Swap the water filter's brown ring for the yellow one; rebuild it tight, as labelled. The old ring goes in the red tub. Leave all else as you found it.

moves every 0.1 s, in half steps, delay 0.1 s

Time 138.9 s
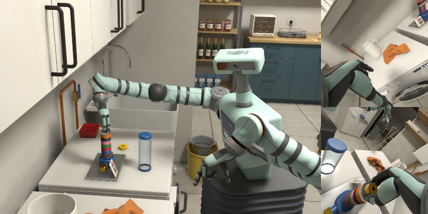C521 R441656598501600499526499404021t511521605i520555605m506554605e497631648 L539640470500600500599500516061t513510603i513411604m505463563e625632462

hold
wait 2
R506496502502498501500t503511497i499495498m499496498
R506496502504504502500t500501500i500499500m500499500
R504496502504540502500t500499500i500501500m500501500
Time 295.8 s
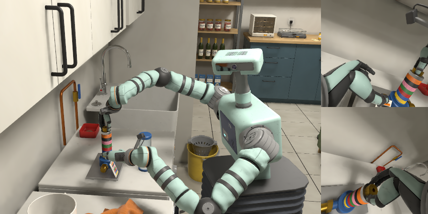C521 R441657598500600500438500578020t509521604i521552605m505555605e502609640 L453669563471540587595500531040t513497604i512424605m505463562e543682492

R506496502500516500500t508522494i497490497m500488495
R506498502500532500500t506515496i498493498m500491497
R507498503500526500500t502505499i499498499m500497499
R507498503500504500500t500499500i501500500m499500500
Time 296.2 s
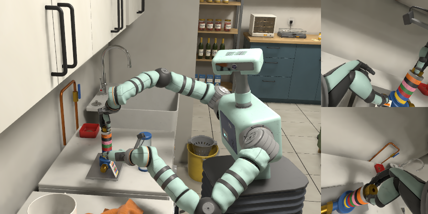C521 R441657598500600500449500586021t509521604i520552605m505556605e503609635 L453669563471540587595500531040t513497604i512424605m505463562e543682492

R505498504499458497500t500498500i500501500m499500500
R505498504499414497500t500498500i500501500m499501500
R503498503498394499500t500498500i500502500m500502500
R502498501497390501500t500495500i500506500m500506500
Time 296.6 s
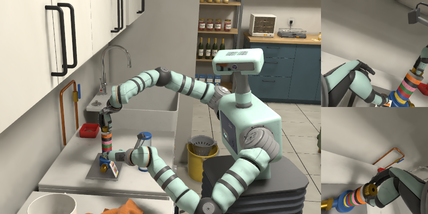C521 R442657598501600500419501559026t509518604i521555606m504557606e501611651 L453669564471540587595500531040t513497604i512424605m505463562e543682492

R500498500499390502500t502496500i499508499
R500498500500390500500t503504501i498500500m501496500
R502498501500390500500i499500500m501495500
R502496501497398501500t502506500i500501500m501495499
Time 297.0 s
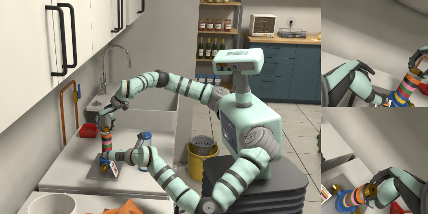C521 R441657598501600501400501491033t511515604i520561605m505561606e501619666 L453669564471540587595500531040t513497604i512424605m505463562e543681492

R502494501497438501500t501503500i500499500m500498499
R502496501497488501500t501507498i500497499m500496498
R504498502500544500500t500508498i499496499m500496498
R502498501500586500500t500510498i500496499m500496499
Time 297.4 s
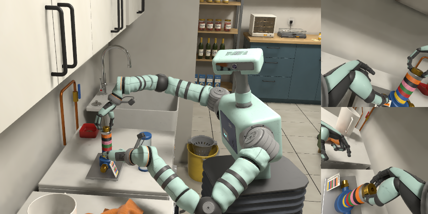C521 R441657598501600500412501452026t513519605i520558605m505557605e501624671 L453669564471541587595500531040t513497604i512424605m505463562e543681492

R501496498500604500500t501507499
R502496496500608500500t503507499
R502496496502608501500t506508498i499497500m500497499
R503496497502608501500t509510498
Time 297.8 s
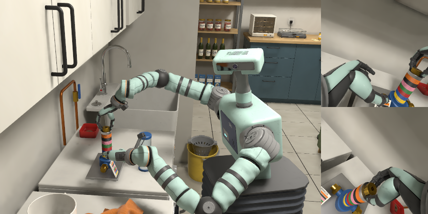C521 R441657599502600500401502516023t507521604i520557604m505555604e500617661 L453669564471541587595500531040t513497604i512424605m505463562e542681492

R503496497501610503500t512510498i499496499
R503498499503602503500t507508499i499496499m500499500
R501496498502566501500t501503500i500499500m500499500
R499496497502522501500t499499500i500501500m500499499
